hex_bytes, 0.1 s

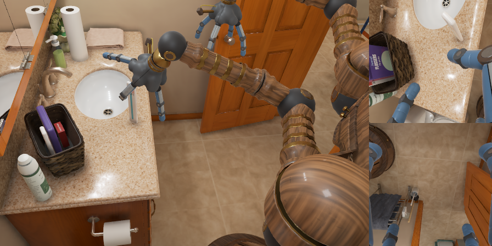R 204 620 1081, 0 100 0, 52 0 85, 195, tips 0 -110 179, 109 0 179, 0 109 179, -109 0 179. L -132 655 780, -47 83 29, 53 1 85, 74, tips 0 51 179, 146 0 157, 0 -42 179, -146 0 157. Camera 951, 6 72 69, 100 -8 0

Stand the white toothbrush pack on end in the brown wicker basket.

8007FF8008008008000008008008008008008008008008008008008008348F289280985E7EAAEF80080080080080080080081E7F3800800800
